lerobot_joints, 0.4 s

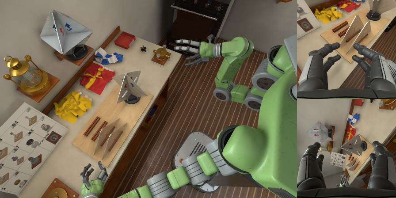R joints 0 -13 62 129 136 150 -74, 461 -131 381, 85 28 -44, -35 -32 -88, 126, tips 18 -74 147, 18 74 147, -18 74 147, -18 -74 147. L joints 62 29 30 46 112 -139 60, 505 544 145, 63 -53 -56, -64 -76 0, 33, tips 19 24 146, 18 -24 146, -18 -24 147, -18 24 147. Torso joints 701. Base. Camera 226 417 1028, 30 -34 -89, -79 -61 -4
{"right_j1.pos": 0.2, "right_j2.pos": -13.2, "right_j3.pos": 61.9, "right_j4.pos": 128.9, "right_j5.pos": 136.0, "right_j6.pos": 149.9, "right_j7.pos": -74.2, "right_grip.pos": 100, "right_thumb_x.pos": 18.4, "right_thumb_y.pos": -73.8, "right_thumb_z.pos": 146.7, "right_index_x.pos": 18.4, "right_index_y.pos": 73.6, "right_index_z.pos": 146.7, "right_middle_x.pos": -18.4, "right_middle_y.pos": 73.6, "right_middle_z.pos": 146.7, "right_ring_x.pos": -18.4, "right_ring_y.pos": -73.7, "right_ring_z.pos": 146.7, "left_j1.pos": 61.6, "left_j2.pos": 29.4, "left_j3.pos": 30.4, "left_j4.pos": 45.9, "left_j5.pos": 112.0, "left_j6.pos": -138.7, "left_j7.pos": 60.1, "left_grip.pos": 26, "left_thumb_x.pos": 18.5, "left_thumb_y.pos": 24.4, "left_thumb_z.pos": 146.4, "left_index_x.pos": 18.4, "left_index_y.pos": -24.4, "left_index_z.pos": 146.3, "left_middle_x.pos": -18.4, "left_middle_y.pos": -23.9, "left_middle_z.pos": 146.8, "left_ring_x.pos": -18.4, "left_ring_y.pos": 24.3, "left_ring_z.pos": 146.6, "t1.pos": 701.3, "forward.pos": 0.0, "left.pos": 0.0, "turn_left.pos": 0.0}

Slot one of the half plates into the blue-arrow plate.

{"right_j1.pos": 0.0, "right_j2.pos": -13.4, "right_j3.pos": 62.0, "right_j4.pos": 128.9, "right_j5.pos": 135.8, "right_j6.pos": 149.9, "right_j7.pos": -74.3, "right_grip.pos": 100, "right_thumb_x.pos": 18.4, "right_thumb_y.pos": -73.8, "right_thumb_z.pos": 146.7, "right_index_x.pos": 18.4, "right_index_y.pos": 73.6, "right_index_z.pos": 146.7, "right_middle_x.pos": -18.4, "right_middle_y.pos": 73.6, "right_middle_z.pos": 146.7, "right_ring_x.pos": -18.4, "right_ring_y.pos": -73.6, "right_ring_z.pos": 146.7, "left_j1.pos": 61.6, "left_j2.pos": 29.5, "left_j3.pos": 30.4, "left_j4.pos": 45.8, "left_j5.pos": 112.0, "left_j6.pos": -138.7, "left_j7.pos": 60.1, "left_grip.pos": 26, "left_thumb_x.pos": 18.5, "left_thumb_y.pos": 24.9, "left_thumb_z.pos": 146.4, "left_index_x.pos": 18.4, "left_index_y.pos": -24.2, "left_index_z.pos": 146.1, "left_middle_x.pos": -18.4, "left_middle_y.pos": -24.2, "left_middle_z.pos": 146.9, "left_ring_x.pos": -18.4, "left_ring_y.pos": 24.6, "left_ring_z.pos": 146.7, "t1.pos": 701.3, "forward.pos": -39.2, "left.pos": 55.1, "turn_left.pos": -6.0}
